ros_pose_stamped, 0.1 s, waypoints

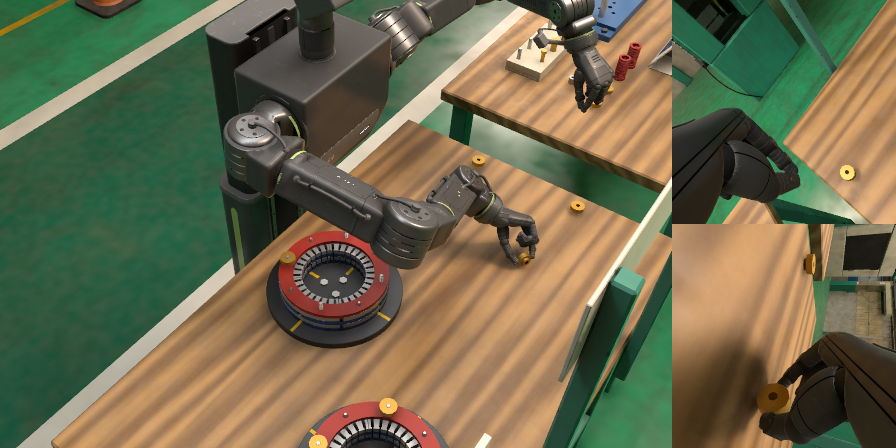R 487 118 20, 62 -33 -71, 47 88 0, 15, tips 13 19 104, 12 57 106, 5 36 62, -8 34 56, -18 33 50. L 453 359 238, 0 0 -100, -95 30 -1, 0, tips 12 -35 104, 15 -44 106, 5 -37 57, -8 -34 51, -18 -34 46. Base. Camera 801 -908 1172, -42 54 -72, 79 61 -1
right_pose: {position: {x: 0.4865, y: 0.1185, z: 0.0197}, orientation: {x: 0.223, y: 0.897, z: -0.091, w: 0.370}}
right_gripper: {position: 0.0152}
right_thumb: {thumb_x: 0.0126, thumb_y: 0.0190, thumb_z: 0.1045}
right_index: {index_x: 0.0124, index_y: 0.0571, index_z: 0.1057}
right_middle: {middle_x: 0.0051, middle_y: 0.0365, middle_z: 0.0621}
right_ring: {ring_x: -0.0081, ring_y: 0.0337, ring_z: 0.0556}
right_little: {little_x: -0.0175, little_y: 0.0325, little_z: 0.0500}
left_pose: {position: {x: 0.4527, y: 0.3588, z: 0.2382}, orientation: {x: -0.592, y: 0.806, z: -0.002, w: 0.001}}
left_gripper: {position: 0.0000}
left_thumb: {thumb_x: 0.0124, thumb_y: -0.0349, thumb_z: 0.1040}
left_index: {index_x: 0.0149, index_y: -0.0440, index_z: 0.1057}
left_middle: {middle_x: 0.0055, middle_y: -0.0369, middle_z: 0.0573}
left_ring: {ring_x: -0.0083, ring_y: -0.0345, ring_z: 0.0509}
left_little: {little_x: -0.0178, little_y: -0.0338, little_z: 0.0459}
base: {forward: 0.0000, left: 0.0000, turn_left: 0.000}

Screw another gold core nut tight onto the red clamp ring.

right_pose: {position: {x: 0.4870, y: 0.1188, z: 0.0188}, orientation: {x: 0.223, y: 0.898, z: -0.090, w: 0.369}}
right_gripper: {position: 0.0001}
right_thumb: {thumb_x: 0.0140, thumb_y: 0.0350, thumb_z: 0.1001}
right_index: {index_x: 0.0148, index_y: 0.0404, index_z: 0.1003}
right_middle: {middle_x: 0.0051, middle_y: 0.0365, middle_z: 0.0591}
right_ring: {ring_x: -0.0081, ring_y: 0.0337, ring_z: 0.0526}
right_little: {little_x: -0.0175, little_y: 0.0325, little_z: 0.0480}
left_pose: {position: {x: 0.4532, y: 0.3586, z: 0.2389}, orientation: {x: -0.591, y: 0.807, z: 0.000, w: 0.003}}
left_thumb: {thumb_x: 0.0125, thumb_y: -0.0380, thumb_z: 0.1030}
left_index: {index_x: 0.0151, index_y: -0.0399, index_z: 0.1042}
left_middle: {middle_x: 0.0054, middle_y: -0.0369, middle_z: 0.0578}
left_ring: {ring_x: -0.0084, ring_y: -0.0341, ring_z: 0.0511}
left_little: {little_x: -0.0175, little_y: -0.0338, little_z: 0.0459}
